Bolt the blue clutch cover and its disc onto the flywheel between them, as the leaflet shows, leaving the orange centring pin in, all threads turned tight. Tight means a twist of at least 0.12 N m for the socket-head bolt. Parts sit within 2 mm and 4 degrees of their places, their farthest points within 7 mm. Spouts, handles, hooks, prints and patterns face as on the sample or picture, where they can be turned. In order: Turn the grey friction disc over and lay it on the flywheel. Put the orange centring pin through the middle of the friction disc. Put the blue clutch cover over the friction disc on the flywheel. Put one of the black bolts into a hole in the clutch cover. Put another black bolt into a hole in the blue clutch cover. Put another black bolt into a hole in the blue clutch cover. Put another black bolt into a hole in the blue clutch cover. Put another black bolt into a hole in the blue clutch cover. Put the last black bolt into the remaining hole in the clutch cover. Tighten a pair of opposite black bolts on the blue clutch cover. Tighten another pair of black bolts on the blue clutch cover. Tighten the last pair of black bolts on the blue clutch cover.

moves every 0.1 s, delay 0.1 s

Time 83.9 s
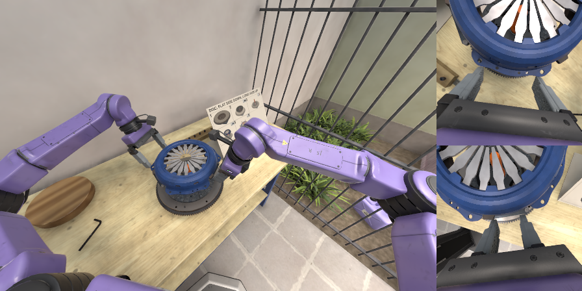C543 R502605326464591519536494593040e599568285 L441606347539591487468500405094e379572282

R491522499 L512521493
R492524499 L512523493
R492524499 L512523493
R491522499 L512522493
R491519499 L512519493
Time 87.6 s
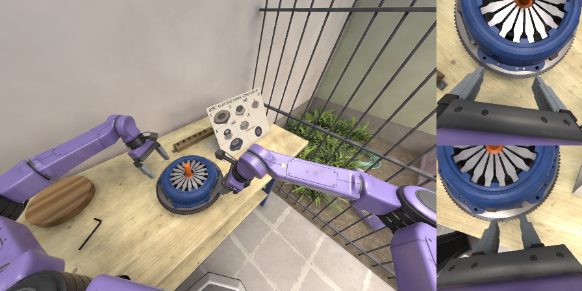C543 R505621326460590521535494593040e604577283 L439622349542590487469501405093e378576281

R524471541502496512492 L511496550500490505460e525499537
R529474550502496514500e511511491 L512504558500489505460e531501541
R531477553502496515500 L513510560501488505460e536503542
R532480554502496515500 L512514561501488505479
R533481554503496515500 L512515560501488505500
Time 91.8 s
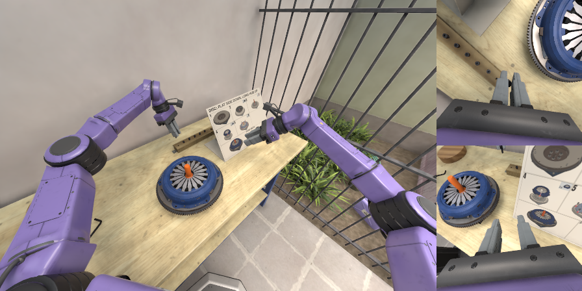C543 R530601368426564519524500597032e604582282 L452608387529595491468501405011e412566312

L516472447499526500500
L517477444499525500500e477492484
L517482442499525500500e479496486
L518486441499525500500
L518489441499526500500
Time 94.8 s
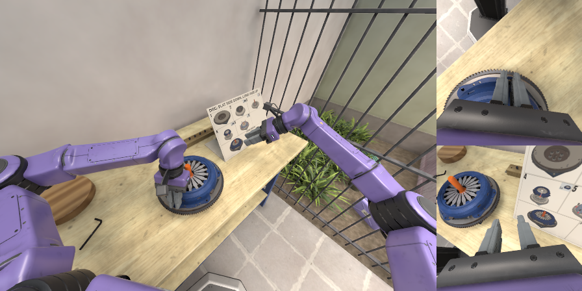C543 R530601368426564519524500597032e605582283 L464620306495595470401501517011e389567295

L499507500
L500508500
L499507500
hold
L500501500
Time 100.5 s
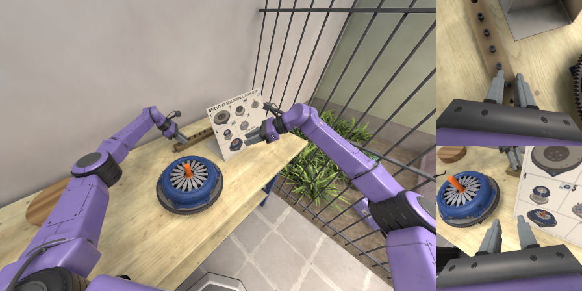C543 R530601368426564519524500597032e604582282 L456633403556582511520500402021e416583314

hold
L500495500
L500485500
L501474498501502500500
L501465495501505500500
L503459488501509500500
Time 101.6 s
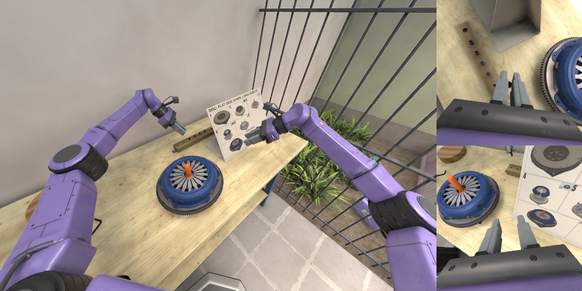C543 R530601368426564519524500597032e604582282 L458610394557582502503501400011e410573311

L517467442499516500500
L518473439499516500500
L519478437500516500500
L520484434499516500500e477500482
L520488433499517500500e481503485
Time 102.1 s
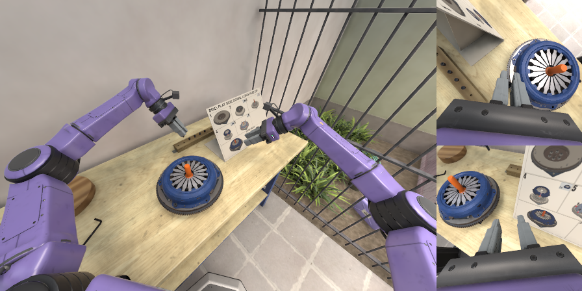C543 R530601368426564519524500597032e604582282 L465596371556582490481501402011e397568303

L520493433499517500500
L519498434499516500500
L519503434499516499500
L519508434499516499500
L519513434499516500500
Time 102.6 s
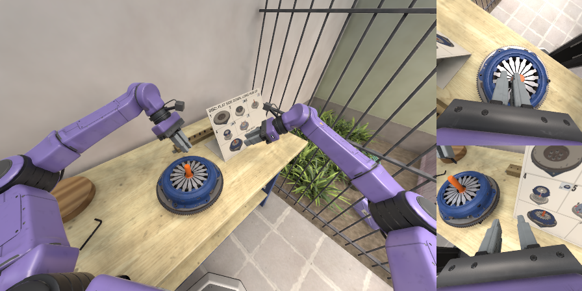C543 R530601368426564519524500597032e604583282 L474593343552582477459501409011e390570297

L519520436499516500500
L518526439499516500500
L516533445499516500500
L513539454499515500500
L509540465500513500500
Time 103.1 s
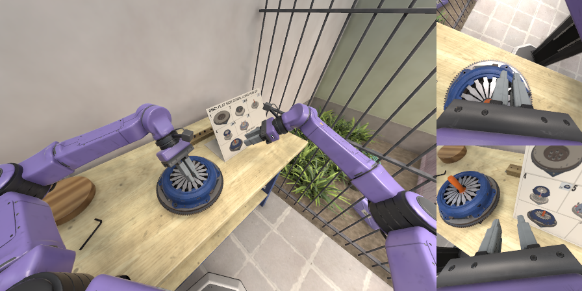C543 R530601368426564519524500597032e604583282 L481602317545582465439500421011e386572293

L506536477500510499500
L503529486500507499500
L501521493
L500513497
hold
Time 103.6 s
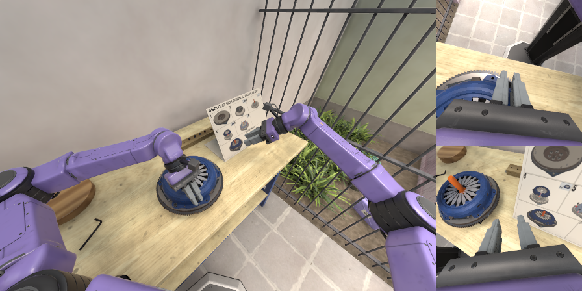C543 R530601368426564519524500597032e604582282 L484616307540582459428500430011e386576294

L500503500
L500501500
hold
hold
L512501507e511505511
L523503513
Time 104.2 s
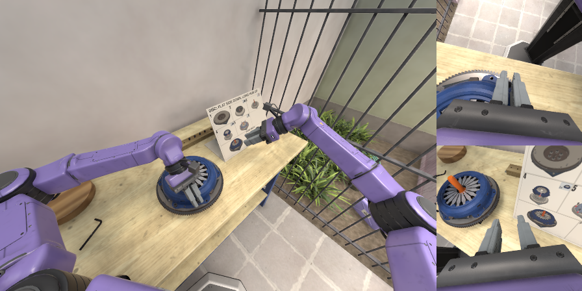C543 R530601368426564519524500597032e604583282 L484618307540582459428500431011e386577293

L526505514
L520506511
L511506506500500500500
L504506502
L501507500
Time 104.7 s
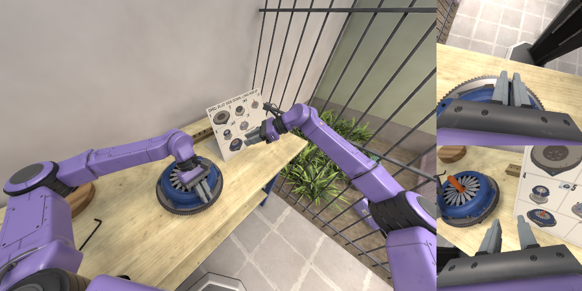C543 R530601368426564519524500597032e604582282 L492620311540582458428500431011e393578300

L500508500
L500507500
hold
hold
hold
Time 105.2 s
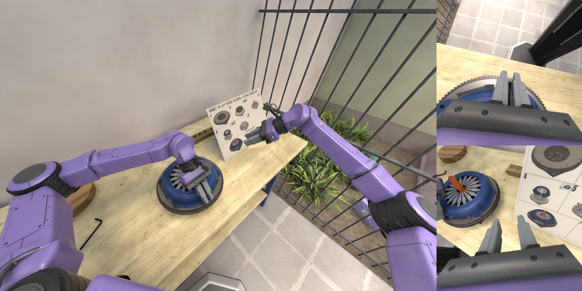C543 R530601368426564519524500597032e604583283 L492622312540582459428501431011e393579301

L500504501
L499502502
L499502501
L499502500
hold
L500502499
L501502499
L502502500
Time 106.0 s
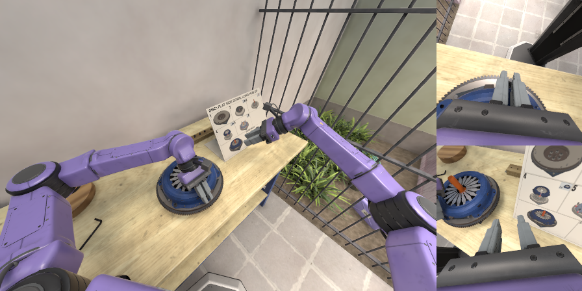C543 R530601368426564519524500597032e604582283 L492621312540582459428500431011e393579301

L502502501
L502502502
L501502502
L500502502
L500504501
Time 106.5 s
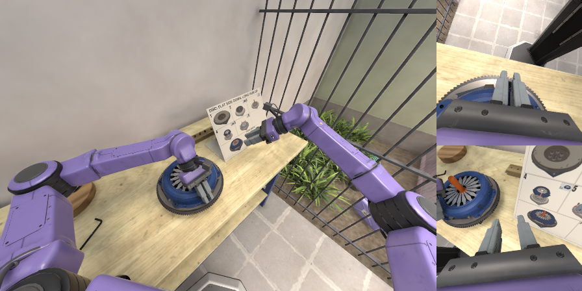C543 R530601368426564519524500597032e604582283 L492621312539582458428499431011e394579301

L500505500
hold
hold
L499504499
L498502498
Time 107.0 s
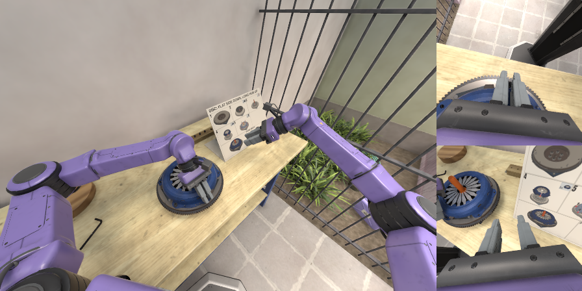C543 R530601368426564519524500597032e604583283 L492621312540582459428500431011e393579301

L500502498
L502502498
L503502500
L504502501
L503502503
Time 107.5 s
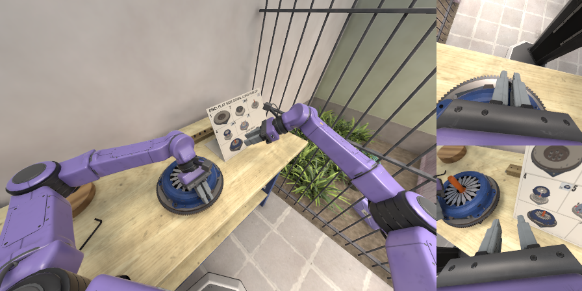C543 R530601368426564519524500597032e604582282 L492621311540582459428500431011e394579301

L501502504
L499502503
L497502502
L497502500
L498503498
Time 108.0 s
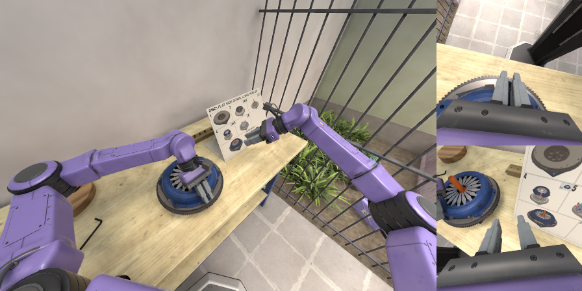C543 R530601368426564519524500597032e604582283 L492621312540582458428500431011e393579301

L500504498
L501505499
L502505500
hold
hold
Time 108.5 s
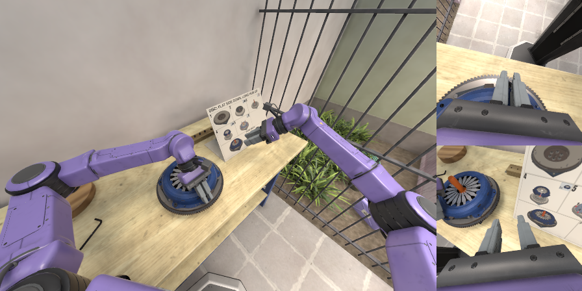C543 R530601368426564519524500597032e604583283 L492622312540582459428500431011e393579301

hold
L501501500498500503500
L500498500495500506500
L500496499492500510500
L500496499491500511500
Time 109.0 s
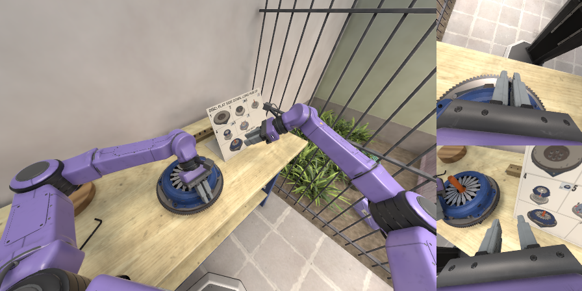C543 R530601368426564519524500597032e604582282 L492621312536582456428495431011e395578302

L500497499493500510500
L501500499495500507500
L500502500
L500503500
L500505500
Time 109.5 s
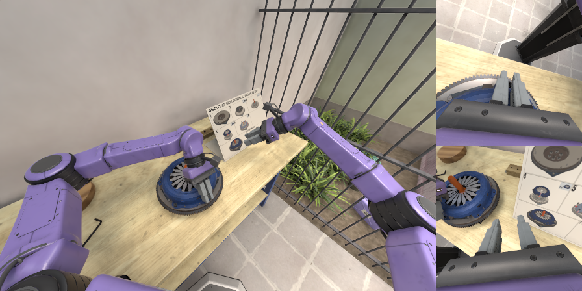C543 R530601368426564519524500597032e604582282 L492621311527582449429481432011e400577306

L500507499
L500506500
L500504500
hold
hold
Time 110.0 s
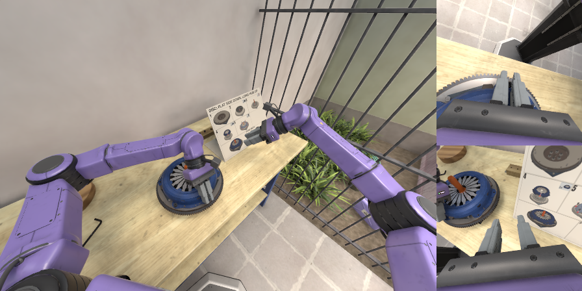C543 R530601368426564519524500597032e604582282 L492623311527582449429481432011e400577306

hold
L500501500
L500502500500500500510
L500503500500500500509
hold
hold
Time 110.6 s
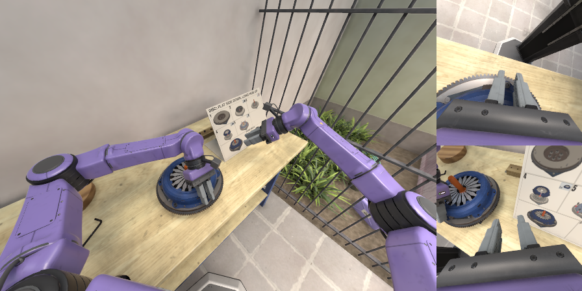C543 R530601368426564519524500597032e604582283 L492623312527582449429481432020e400577306

L499500500
L499492500
L499481501
L499470505500496500500
L498464512501491500500
L494460525502485500500
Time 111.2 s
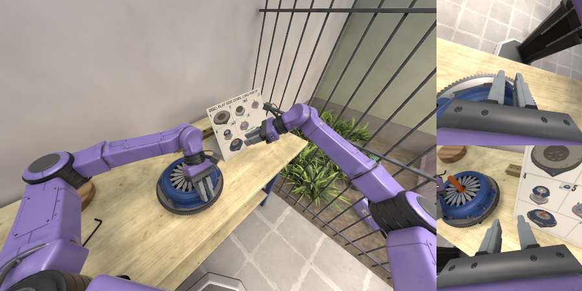C543 R530601368426564519524500597032e604582282 L492617312528582450431481430020e400575306

L490458539503482499512
L486462551503480499500
L483468559503479499500
L482477564504478499500e498496498
L481485566504478499500
